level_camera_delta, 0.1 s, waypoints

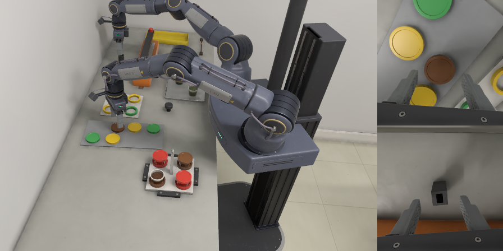R -279 869 1585, 0 100 -1, -5 1 100, 59. L -220 908 1078, 0 100 0, -49 0 87, 66. Base. Camera 962, 5 65 76, 100 -8 0

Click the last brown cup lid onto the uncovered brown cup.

R500500498 L500504499500500500500
